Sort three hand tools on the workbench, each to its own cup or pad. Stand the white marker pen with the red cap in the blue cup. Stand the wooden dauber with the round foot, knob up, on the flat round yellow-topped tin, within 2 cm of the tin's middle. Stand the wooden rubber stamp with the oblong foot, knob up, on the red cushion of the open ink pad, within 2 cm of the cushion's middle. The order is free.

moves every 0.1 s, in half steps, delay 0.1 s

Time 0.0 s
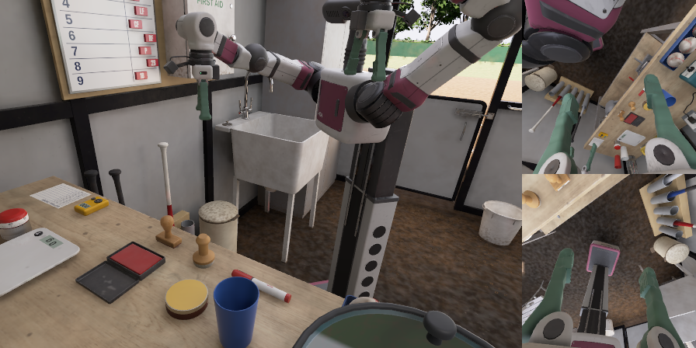C523 R462548461500600500474500597100e496512507 L559516430500600500526500403100e610483408

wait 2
L494500494501496502500
L484500484500492506500
R500500500 L475500474501486510500
L466502465502480514500
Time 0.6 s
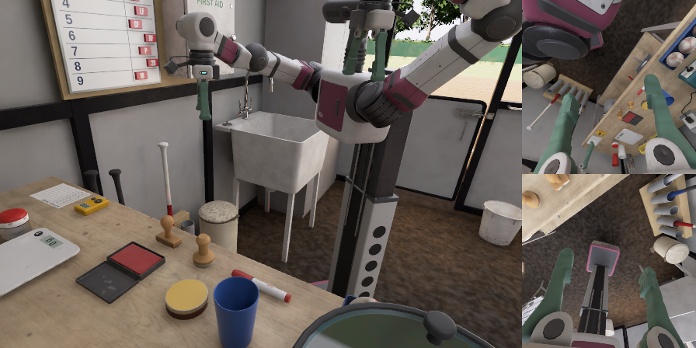C523 R462548461500600500474500597100e496512507 L557516429498600500528501404100e609484407

L456504455506474517500
L447506448509466520500
L439508440511460522500
L429514435514454523500
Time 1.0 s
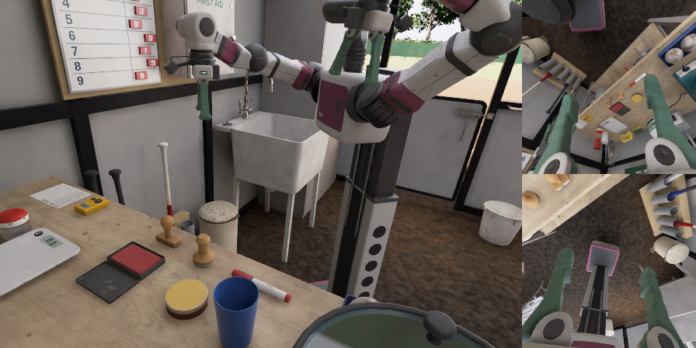C523 R462548461500600500474500597100e496512507 L548517419485599503546510412100e605491397

L420520429518448524500
L413526427524444522500
L407536427527440519500e446572456
L403548426530434514500
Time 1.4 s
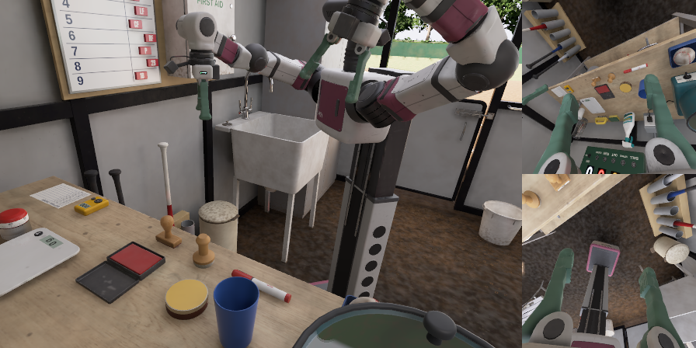C523 R462548461500600500474500597100e496512507 L531521404467594509572531439100e594506385

L402560431535432510500
L400572438538432507500
L402584445539432502500
L409594458539432496500
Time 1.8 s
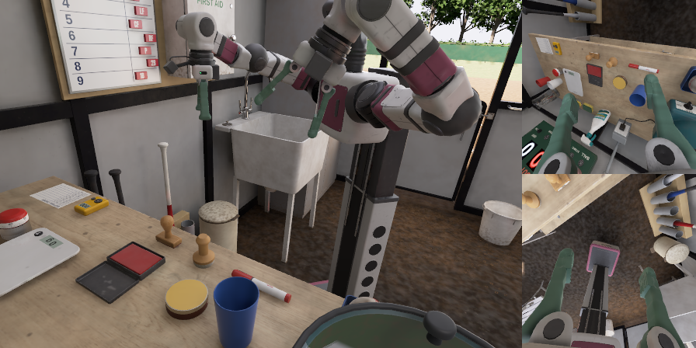C523 R462548461500600500474500597100e496512507 L510534388455588514588547491100e579524378

L415602471537436490500
L421608483534440487500
L429610496531444486500
L440608509529448484500
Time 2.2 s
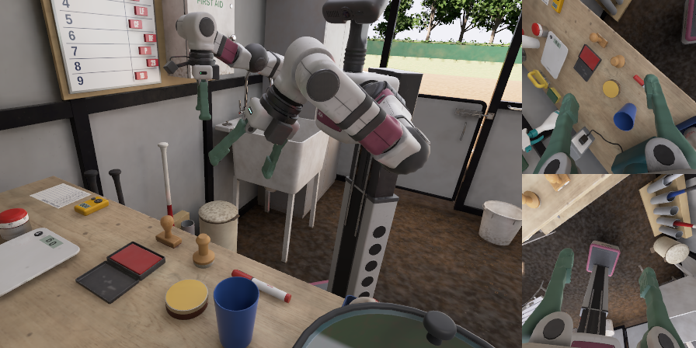C523 R462548461500600500474500597100e496512507 L490557381454587517582535546100e564543380

L449602518524454482500
L457592522520462483500
L466580526516468484500
L476566524512474486500
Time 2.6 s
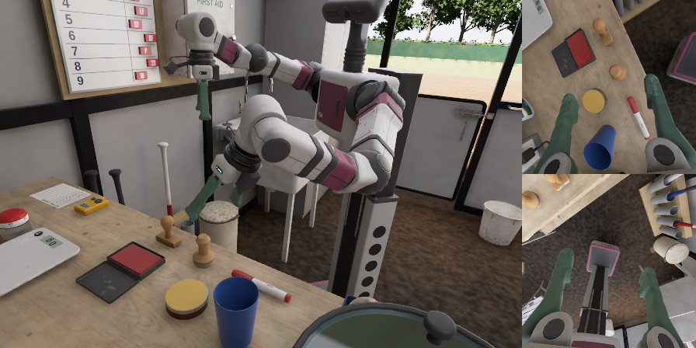C523 R462548461500600500474500597100e496512507 L478580385459589519563512576100e553556387

L484550522509480489500
L491534518506486492500
L495518510
L499504503502498499500
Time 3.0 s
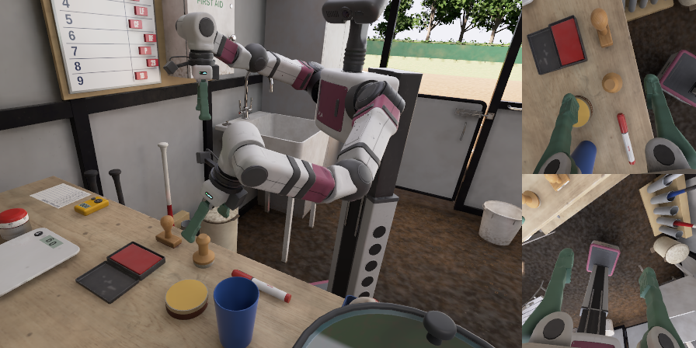C523 R462548461500600500474500597100e496512507 L474592389465591520551501586100e548562392

hold
L500498500
hold
L501500502
L501500502500500500460
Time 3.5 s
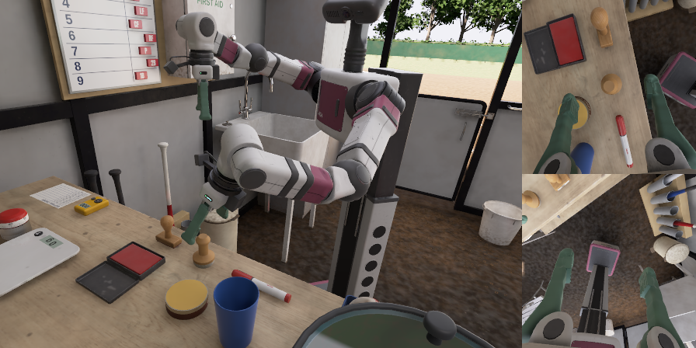C523 R462548461500600500474500597100e496512507 L474593390465591521550500587100e548563392

L498506501
L496514501
L494528502
L490542503498500501460
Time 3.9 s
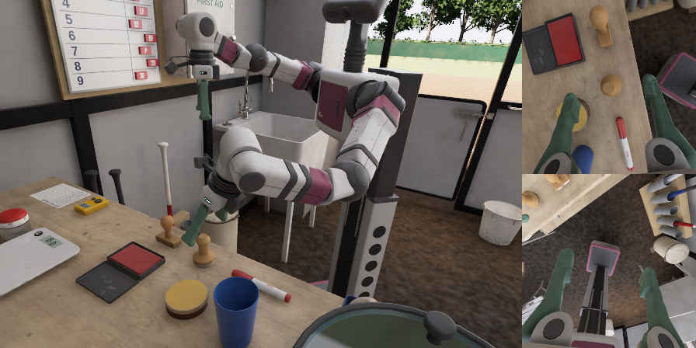C523 R462548461500600500474500597100e496512507 L473595390465591521550500587092e547563392

L491542505498502501460
L493536504500500500460
L495526504500500500460
L496518501498500501460
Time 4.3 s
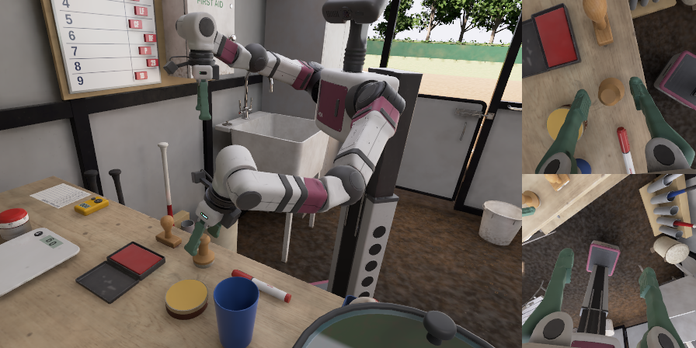C523 R462548461500600500474500597100e496512507 L471604391465591521550500586057e547567395

L500510500500500500460
L501502502500500500466
hold
L500500500
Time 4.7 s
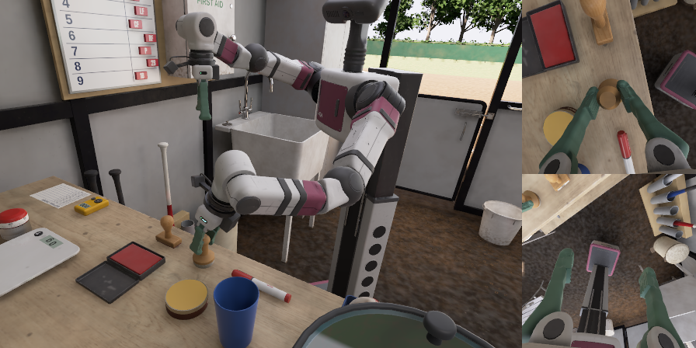C523 R462548461500600500474500597100e496512507 L471606391465591520550500586024e547568396

hold
L499492498500498500500
L499480492
L497470478500490500500
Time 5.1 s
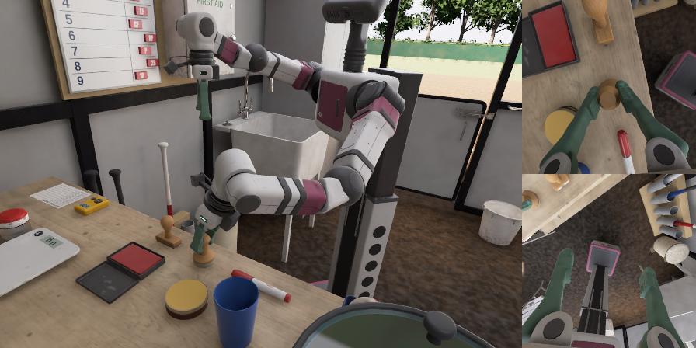C523 R462548461500600500474500597100e496512507 L471604391465591520550500587022e547568395

L496464461500478500500
L496464449500470500500
L495468439500466500500
L493472433500464500500
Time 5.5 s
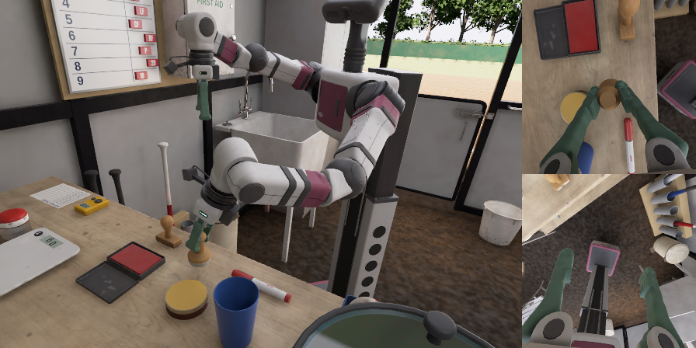C523 R462548461500600500474500597100e496512507 L470597381462592514534500594021e546562393

L494476428498464501500
L493482433498466501500
L493486439498470501500
L495494453498478501500
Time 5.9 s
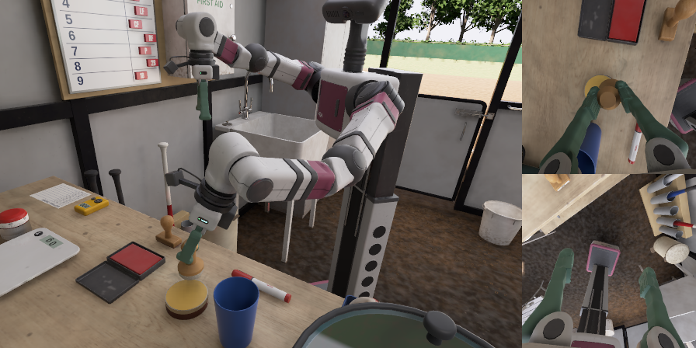C523 R462548461500600500474500597100e496512507 L469592366460592504508499600021e543554391

L496502470500488500500
L497504484
hold
L500500500498500501500
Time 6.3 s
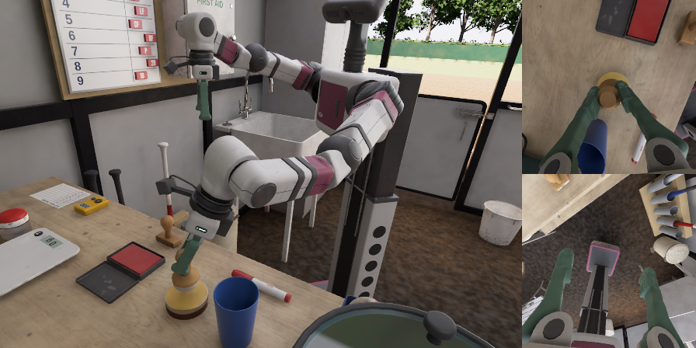C523 R462548461500600500474500597100e496512507 L468593360460592501500499600021e541550391

hold
hold
L501506502
L501516502
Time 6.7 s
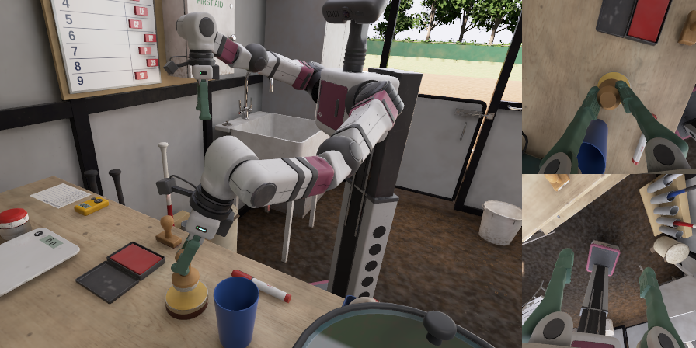C523 R462548461500600500474500597100e496512507 L468593360460592500500500600021e541550391

L501522502
L500524500
L500522500
L501516502501500502539
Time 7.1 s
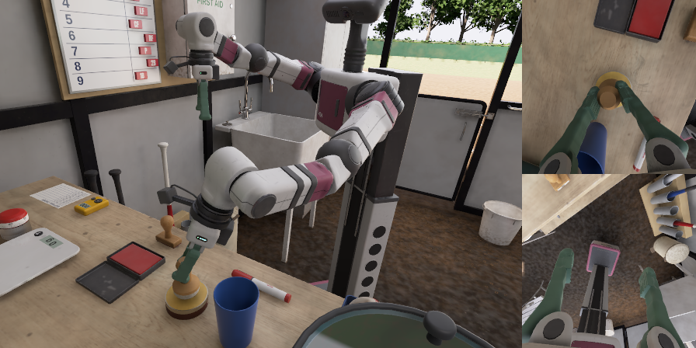C523 R462548461500600500474500597100e496512507 L468598360460592500500500600021e541552391

L500508500
L500502500
hold
hold
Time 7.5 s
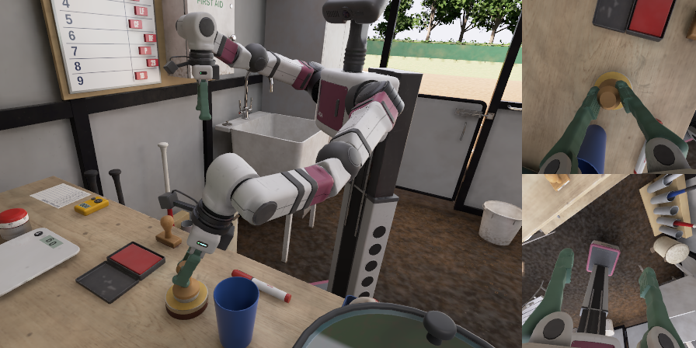C523 R462548461500600500474500597100e496512507 L468600360459591500500500600023e541553392

hold
hold
hold
hold
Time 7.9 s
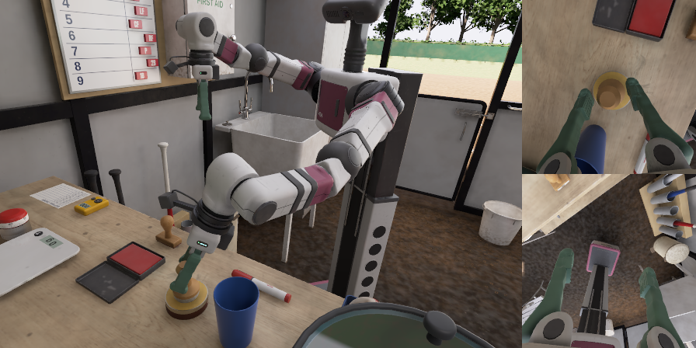C523 R462548461500600500474500597100e496512507 L468600360459591500500500600056e541553392

hold
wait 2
L503488501
L505474503
L508454506
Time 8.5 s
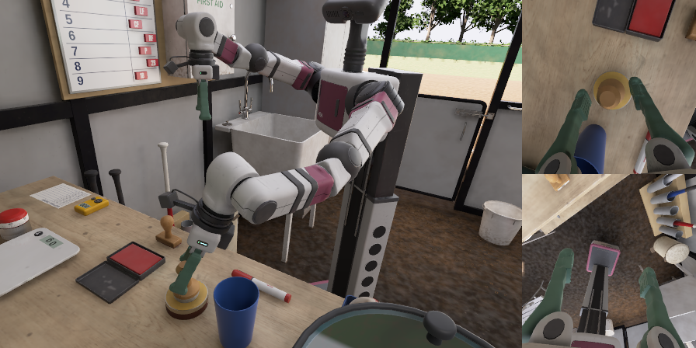C523 R462548461500600500474500597100e496512507 L468599360459591500500500600060e541553391

L509438514
L503428535499500504500
L493432557501500508500
L478458576500500515500
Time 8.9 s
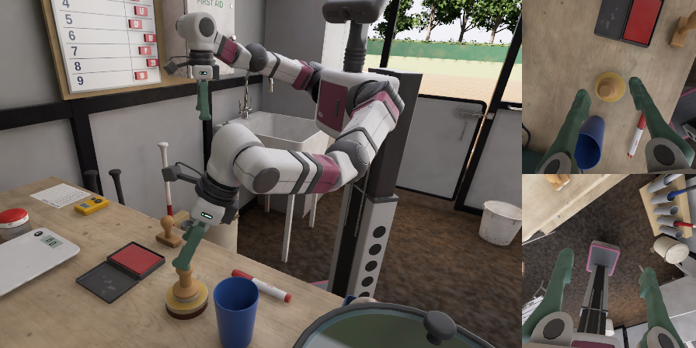C523 R462548461500600500474500597100e496512507 L469586364457591500500500600060e545552389

L466486591500500521500
L459508595501500523500
L456522592501500523500
L456532590501502523500
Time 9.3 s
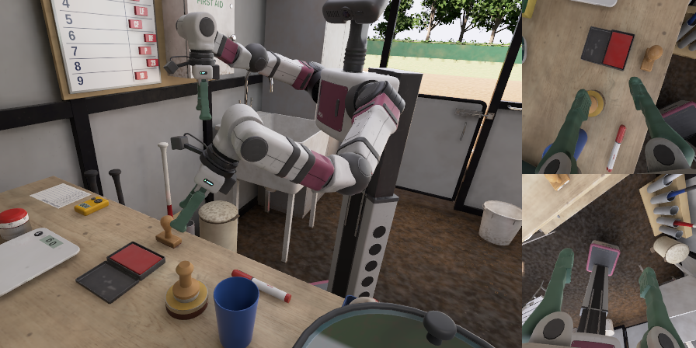C523 R462548461500600500474500597100e496512507 L463581382445584499499501600060e547560391

L458536585501502523500
L463534575502500520500
L469530560500500515500
L476526542501500508500
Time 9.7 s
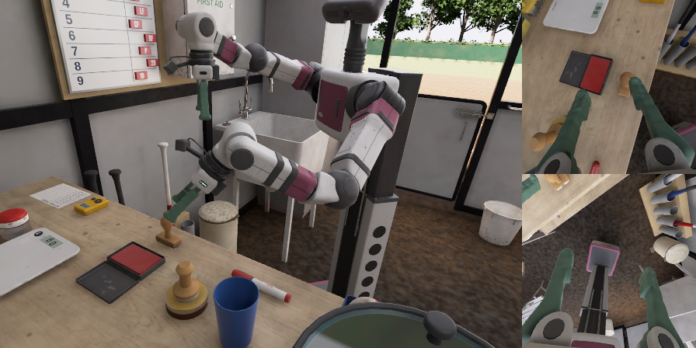C523 R462548461500600500474500597100e496512507 L454589401432574499499501600060e545573400

L485518524
L493510511
hold
hold
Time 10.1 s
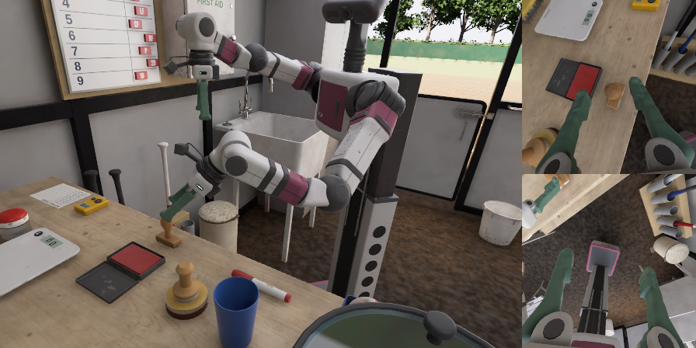C523 R462548461500600500474500597100e496512507 L450593407430571499499500600060e544577405

hold
hold
L497508499
L494518500501500502500
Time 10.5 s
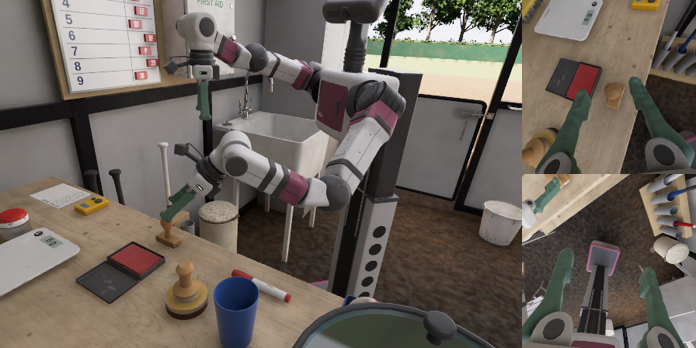C523 R462548461500600500474500597100e496512507 L450593407430571499499500600060e544577405

L487532500
L483540499
L484536501
L487528500501502502460
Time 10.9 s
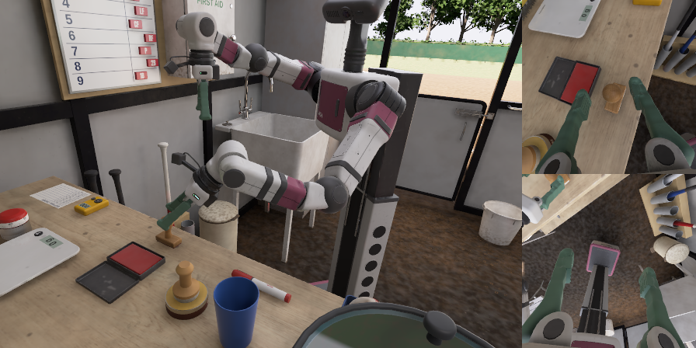C523 R462548461500600500474500597100e496512507 L447599407429571499499500600060e543579407

L492520501501500502460
L496514499500500500460
L498506501
L499500503500500500460
